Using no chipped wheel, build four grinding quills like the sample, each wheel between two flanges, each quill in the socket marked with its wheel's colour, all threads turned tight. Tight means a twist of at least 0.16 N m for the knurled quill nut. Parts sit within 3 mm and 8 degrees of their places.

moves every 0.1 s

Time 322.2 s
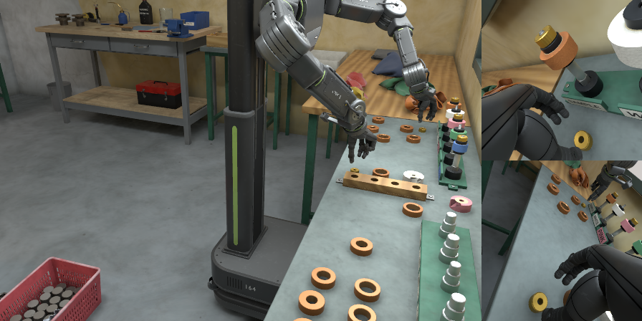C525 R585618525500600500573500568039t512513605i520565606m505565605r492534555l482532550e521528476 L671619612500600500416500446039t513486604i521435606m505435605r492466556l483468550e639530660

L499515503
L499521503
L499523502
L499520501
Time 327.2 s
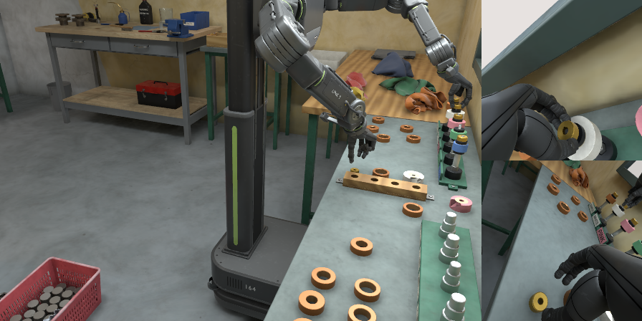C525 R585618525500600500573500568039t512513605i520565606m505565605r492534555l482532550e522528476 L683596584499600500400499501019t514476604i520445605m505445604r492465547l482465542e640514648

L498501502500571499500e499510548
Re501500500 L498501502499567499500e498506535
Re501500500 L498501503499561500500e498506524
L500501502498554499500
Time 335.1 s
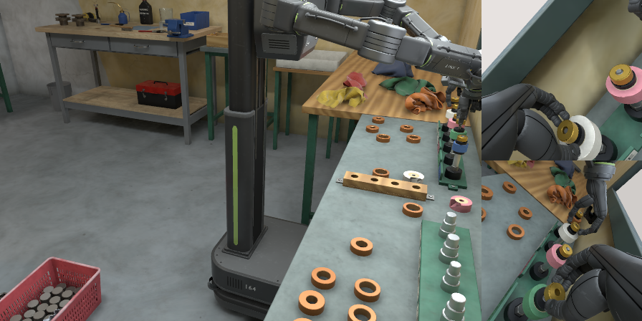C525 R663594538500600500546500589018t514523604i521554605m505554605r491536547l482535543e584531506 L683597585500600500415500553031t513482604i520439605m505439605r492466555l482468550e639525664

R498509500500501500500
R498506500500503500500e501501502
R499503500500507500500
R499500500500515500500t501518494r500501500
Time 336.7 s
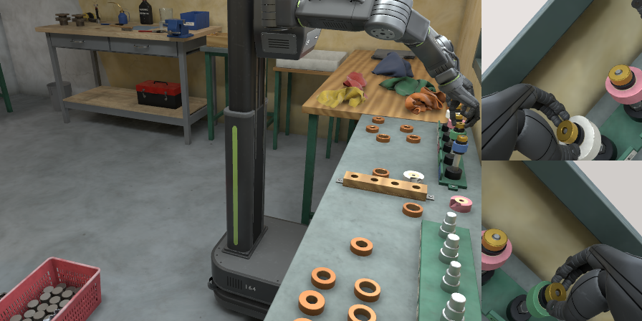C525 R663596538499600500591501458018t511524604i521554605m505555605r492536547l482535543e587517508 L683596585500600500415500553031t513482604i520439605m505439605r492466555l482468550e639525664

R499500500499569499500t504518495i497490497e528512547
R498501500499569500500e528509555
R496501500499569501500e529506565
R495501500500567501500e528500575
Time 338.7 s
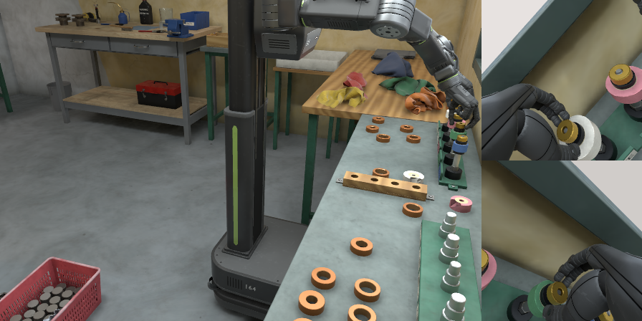C525 R663597538499600500582501443031t513517604i519561606m505560605r492535549l482534544e590516512 L683597585500600500415500553031t513482604i520439605m505439605r492466555l482468550e639525664

R498499500501430499500r500500502l501498503 L499499500500484500500
R498499500501433499500r500500502l501499502 L499500500500471500500
R499498498501441498500l501499502e487502485 L499500500500456500500e502508473
R501497498501449498500m501500500r500500502 L499500500500446500500
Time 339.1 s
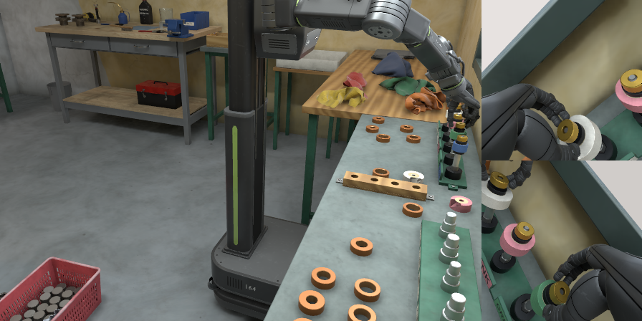C525 R663597539497600499599503513031t513517604i520561606m505561605r492534552l482532548e583515504 L683597585499600500405499530031t513482604i520439605m505439605r492466555l482468550e639526661

R502497498501453498500r500500502l500500501e489536489 L498499499500443499500e502498453
R501498499501452498500l500500501e489553494 L498500499501445499500e502488447
R499499498501448499500r500500502l500500501 L498500499501446499500e498480442
R498499498501441499500 L499499500501443500500e494477433
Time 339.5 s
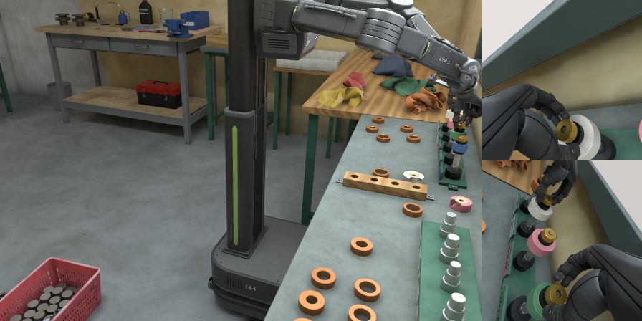C525 R664596538498600498580502560031t513517604i520561606m506561605r492534554l482532549e580527501 L683597585499600499404499471031t513482604i520439605m505439605r492466555l482468550e640524646

R498499500502442499500 L499498500501446500500e489476434
R498499503503457498500 L499497501501461499500
R498499503
L499496501
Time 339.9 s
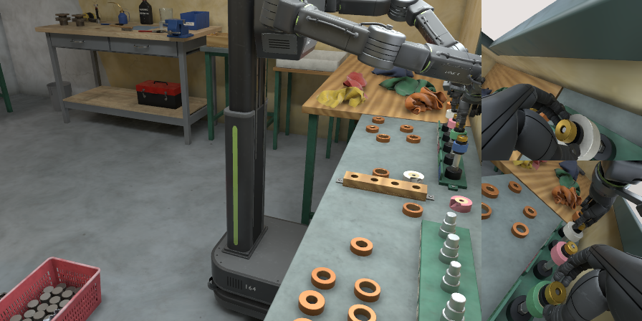C525 R664597538500600501540500591031t513517604i520561606m506561605r492534555l482532549e585535509 L683597584500600500428500430031t513482604i520439605m505439605r492466555l482468550e638518630

hold
hold
R498499501499500500500
hold
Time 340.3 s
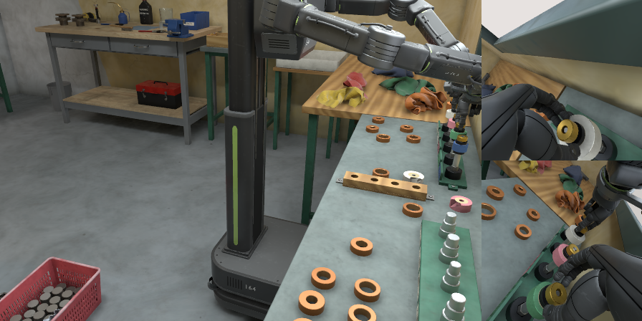C525 R663596538500600501538499592031t513517604i520561606m506561605r492534555l482532549e585535509 L683597584500600500430500429031t513482604i520439605m505439605r492466555l482468550e638518630

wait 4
R498499500
hold
L498499501
hold
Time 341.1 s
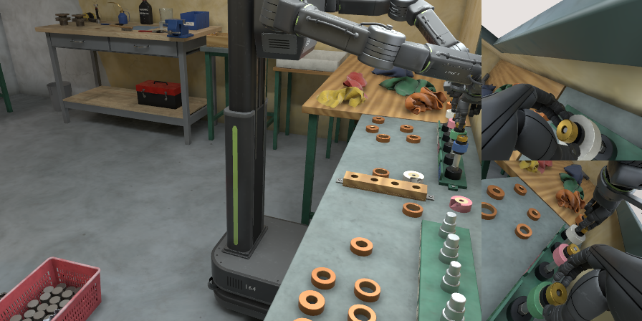C525 R663596538500600500538500592031t513517604i520561606m506561605r492534555l482532549e585535509 L683597584500600500430500429031t513482604i520439605m505439605r492466555l482468550e638518630

hold
L499499501
hold
Rt500502500i500497500m500499500 Li500501500m500501500
Rt500505500i500494500m500495500 Lt500496500i500504500m500504500
Ri500494500
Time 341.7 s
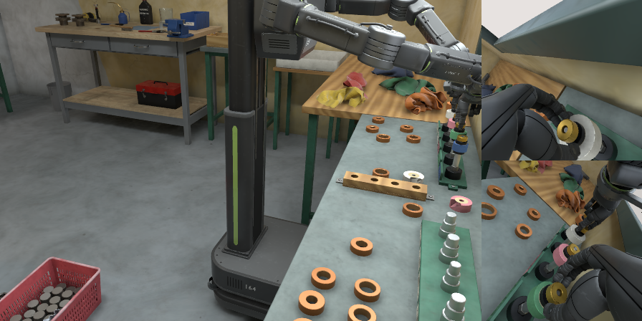C525 R663596538500600500538500592025t513520604i520557606m506559605r492534555l482532549e585535509 L682597584500600500430500429027t513481604i520441605m505441605r492466555l482468550e638518630

R499499501500501500500t500505500m500495500 L499499501500501500500i500504500m500504500
R499499501500502500500t500502500m500499500 L499499500500502500500t500497500i500504500m500504500
R499499501500512500500t501512497i499493498m499495498r500500499l500501499 L499499500500513500500i500499500
R499499500500525500500t502522492i498488496m499490496r500500497l501501498 L499499500500527500500t500498500i500502500m500501500
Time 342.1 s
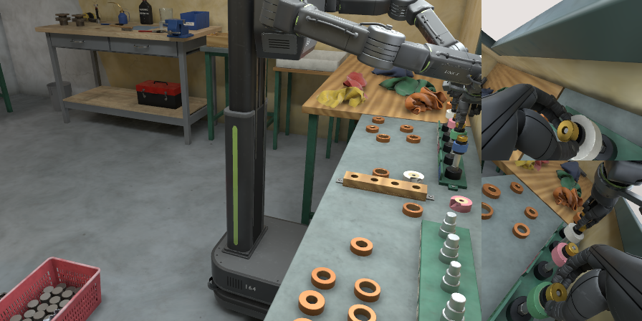C525 R663597538500600500544500590020t513523604i520554605m505556605r492534555l482533549e585535508 L683597584500600500425500434022t513478604i520442605m505445605r492466555l482468550e638518630

R498499500500540500500t502523492i498488496 L499499501500542500500t501484495i499508497m500506497r500500499l501499499
R498498501500551500500i498488496m500489496l501500498 L498499501499554500500t503472489i498515495m499512494r500500497l501500498
R498498502500556499500t502519493m500490496r500500498l500500498 L498499501499560500500t502474490e507497550
R498499502501557499500t503517495i498490497m500491497r500500498e497468491 L498498501499563500500l501500498
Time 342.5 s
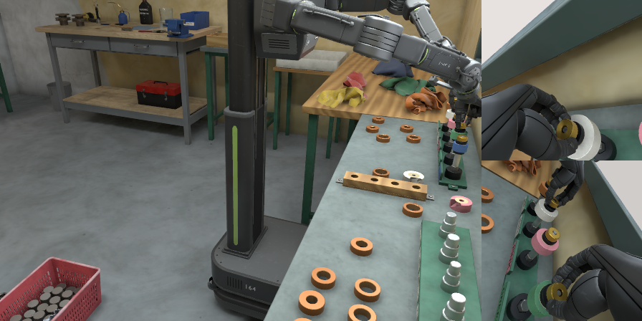C525 R663597538499600498583502555018t512524604i520554605m505556605r492534552l482533546e580529501 L683597585500600500401500484018t514475604i520444605m504446604r492466553l483467548e640514642

R497499503502557499500t502514496i499492498m500493498r500500498l500500498 L499498501499565500500t502475489i498514495r500500498l501500498e502503553
R498499502502560499500t503513496m500494498r500500498 L499498501499567499500t502477491i498513496m501510496r500500498e500505548
R499498502501563498500t503511497i499494498m500495498r500500498l500501498 L498498501499567499500t501479492i498512497m501509497r500500498l500500498e499508540
R501498500500564498500t503509498m500495499r500500498 L498498501499563499500t501481493i498511497r500500498l500500498e498503526
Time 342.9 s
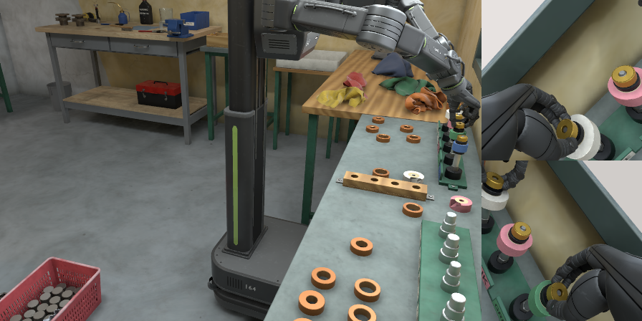C525 R663597538498600500600502494019t512524604i520554605m506556605r492534549l482534544e581523501 L682597585499600501415498553018t514475604i520444605m505446604r492467551l483467546e640515657

R501498500499564498500t503508498i499495499r500501498 L499499501499557499500t500484494i499510497m500507497r500500498e498501514
R500498500499562498500t503509498l500501499 L501498500499550499500t500487496i499509498m500506498r500499498l500499498e499513510
R499499500499561499500e529501540 L501498499498546499500t500489496i499508498
R498499500499561500500e533490549 L501498500498549499500m500506498e496550509
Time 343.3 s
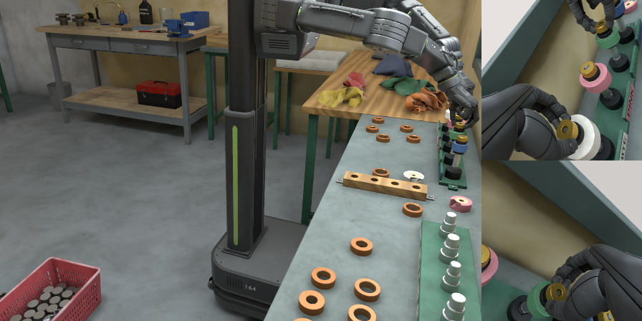C525 R663597538500600501575501434019t513523604i521554606m506556605r492535548l482535543e587525509 L682597585499600502456498590019t513476604i520444605m505446604r492466548l482466544e639517662

R498499501499562500500t502507499i499496499m499497499r499501499e534483558 L500498501498556499500m500505498r499499499l500499499
R498499500499563501500t501506499e533482567 L500498502498563500500t500487496m500506498
R497500500499565501500t501505499r500501500e531485579 L498499501498568501500t500485495i499509497
R498498500499553500500m500498499r500500501l500500501e522491569 L497499499497556501500t500483495m500507497r500499499l500499500
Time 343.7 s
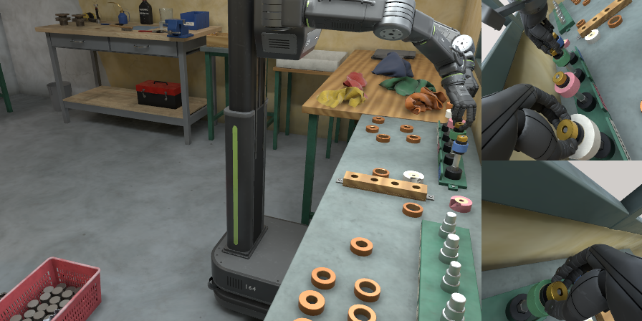C525 R663597538498600500517501401019t513523605i521554606m505555605r492536547l482535543e597520528 L683597585500600502520498598019t513476603i520444605m505446604r491465548l482466543e639532658

R500496501t501505499i499496499r500500502l500499502 L496498498497536500500i498509497
L496498499t501483494r500499499
R499496501500505499500t502506499
Rt502507498
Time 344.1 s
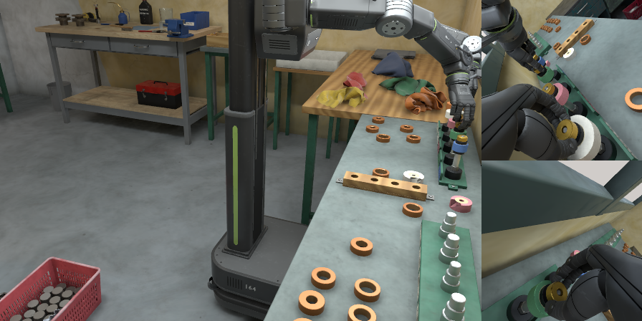C525 R664597538500600500497500400020t513523605i521554606m505556605r491536549l482534545e600518539 L683597585500600499541501591018t513476604i520444605m505446604r492464547l482465543e638535650

hold
Rt501505499 Lt501484495
Rt501502500i499498500m500499500 L497498500501499500500t500493498i500504499m500503499
R497498500500498500500t500499500i500500499m500500499 L497498500500498500500t500501500i500499500m500499500
R497498500500488500500t500499500i500501500m500501500e497499487 L498498500500488500500t500501500
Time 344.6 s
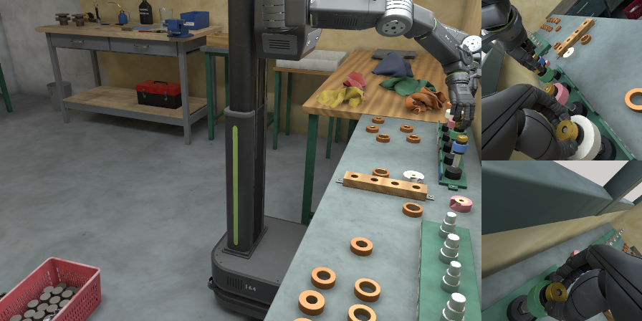C525 R664597538500600500498500400022t513522605i521555606m505557605r491536549l482534545e600518539 L683597585500600500540500592021t513477604i520443605m505444604r492464547l482465543e639535650

R497498500500474500500t500498500i500502500m500502500 L498498500500475500500t500501500i500498500m500498500e501494523
R498499500500457500500t500498500i500502500m500503500 L498498500501459500500t500502500i500498500m500498500
R498499500500443500500t500496500i500504500m500504500e483489450 L498498500500447499500t500503500i500497500m500497500e502476537
R498499500500438500500t500496500i500505499r500500502l500499502e476500441 L497498499499443499500
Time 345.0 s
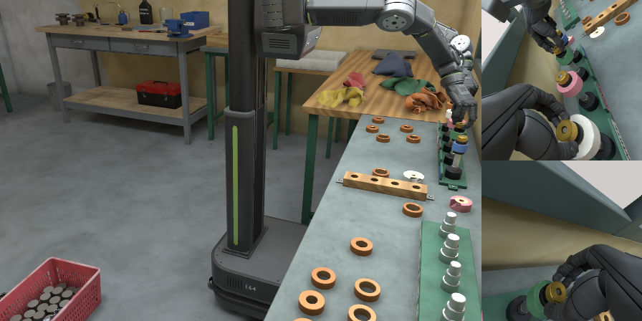C525 R663597538499600500542500409028t513519605i521559606m505560605r491536549l482534545e597514529 L683597585501600502497498600026t512479604i520440605m505442605r492464547l482465543e639531659

R498499500501440500500i499504500l501499502 L496498499498446500500i499500500
R498498499501443499500t500499500r500498503l501499503e474507450 L495498499498451501500i500501500e502461501
R498499499501446499500r500499504l501499502 L495499499498453501500t500501500i500501500m500499500r500501502l500501502
R498499500501447499500r500499503 L497499499498454501500t500502500i500499500r500501503l500502503
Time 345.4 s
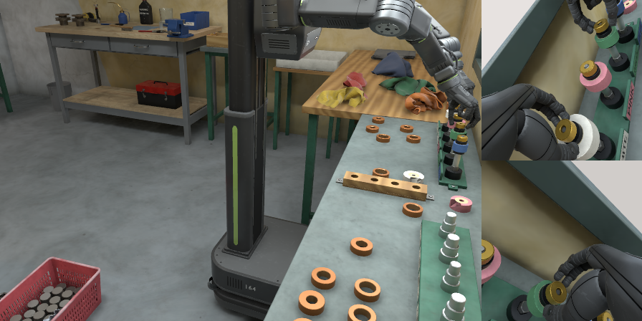C525 R663597538499600500587501451032t513517605i520562606m505561605r492534553l482532548e590515513 L682597585500600502446498584028t512481604i520440605m505440605r492465548l482465544e639518663

R498499500501446499500r500499502l500500502 L498498499498451500500i500499500m500499500
R498499500501443500500r500500501e482502476 L500498499498446499500l501501502e500521496
R498499500500442500500r500500501 L501497499499440498500r500500502
R499499499500447499500e488511485 L501497499499435498500l500500501e501522474
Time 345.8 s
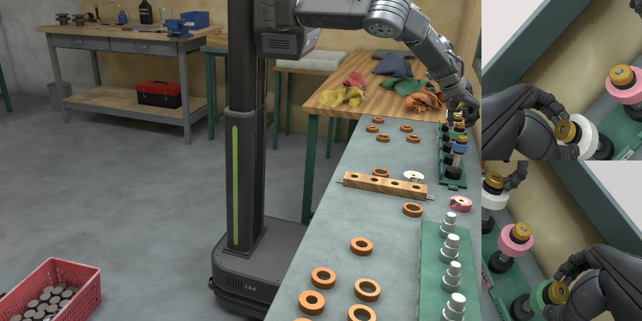C525 R662597539497600499599503510032t513517605i520562606m505561605r492534555l482533550e584514504 L682597585499600500409499541030t512482604i520439605m505439605r492465551l482467546e640520661

R501498498501452498500 L501498500500434498500l500500501e501512461
R502498499501454498500e488543489 L499499499500438499500r500500502l500500501e500504454
R501498498501452498500e490556495 L498499499500444499500t500500501l500500501e499494448
R499499498501446499500 L498500500501444500500m500499501l500500501e496487440
